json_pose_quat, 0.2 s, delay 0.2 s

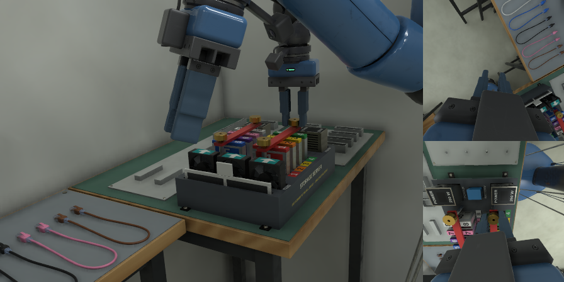R 381 50 129, -1 0 -100, -99 -17 1, 24. L 321 504 238, 22 26 -94, 77 -64 0, 25. Base. Camera 48 850 352, 54 -79 -29, -84 -55 -7
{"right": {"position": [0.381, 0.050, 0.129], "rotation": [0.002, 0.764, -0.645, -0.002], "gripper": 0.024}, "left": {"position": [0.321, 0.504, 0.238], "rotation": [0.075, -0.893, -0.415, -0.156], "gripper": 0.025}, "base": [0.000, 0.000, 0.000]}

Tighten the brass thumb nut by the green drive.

{"right": {"position": [0.382, 0.049, 0.128], "rotation": [0.002, 0.537, -0.843, 0.000], "gripper": 0.039}}
